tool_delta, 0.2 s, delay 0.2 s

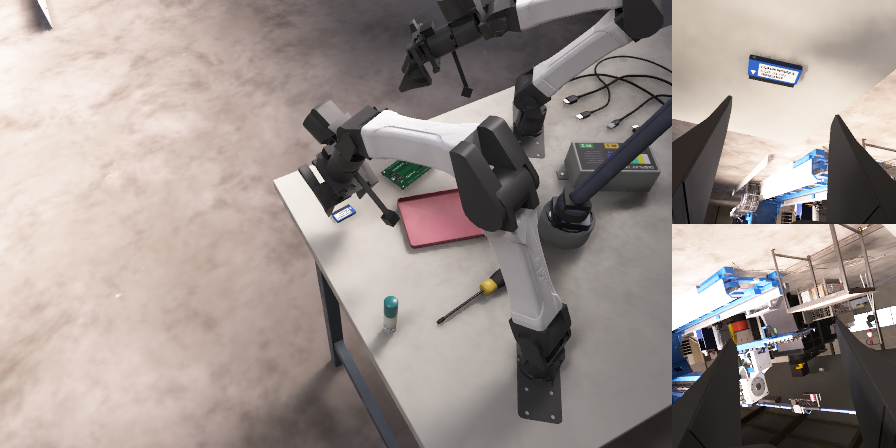R 112 775 1020, -85 51 9, -15 -7 -99, 75. L -35 829 695, -25 90 35, -82 0 -57, 75. Camera 894, -5 79 61, 100 6 0

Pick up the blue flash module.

L497491510500503504500
